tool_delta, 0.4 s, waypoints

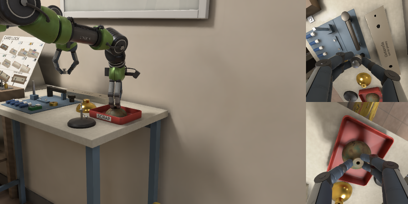R -127 263 1010, -1 100 -8, -10 -8 -99, 16, tips 0 -16 145, 12 16 146, -12 17 146. L -383 179 1234, -9 99 -5, 87 10 48, 16, tips 0 17 145, 12 -15 146, -12 -16 146. Base. Camera 1196, 1 24 97, 100 -4 0

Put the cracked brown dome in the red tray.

R475490462500500498510t500494500i500505500m500505500 L500500500500500500485t500486495i500510496m500514495 B500500500
